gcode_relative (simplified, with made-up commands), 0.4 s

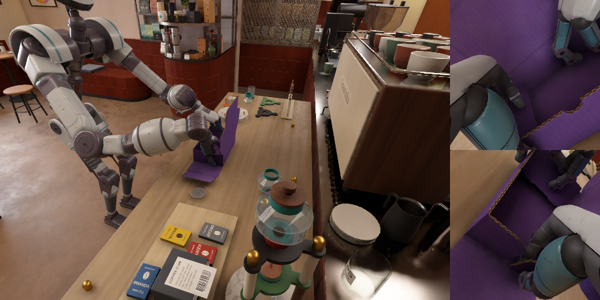R 847 -174 23, 21 -12 -97, 5 99 -11, 26, tips 18 51 151, 29 68 151, 1 127 150. L 783 22 54, 14 14 -98, -99 0 -14, 48, tips 21 -9 153, 22 -99 155, 8 -54 85. Base. Camera 1146 -990 693, -23 79 -57, 96 29 1

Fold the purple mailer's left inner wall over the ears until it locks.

T1 G91 G1 X0.0 Y0.0 Z0.0 A0.0 B0.0 C0.0 S10.7
T2 G91 G1 X0.7 Y1.2 Z-3.7 A2.7 B2.0 C0.1 S46.0
T2 M100 (thumb) -0.6 5.7 -0.1
T2 M100 (index) -0.6 -6.0 0.1
T2 M100 (middle) 0.0 -0.1 1.2
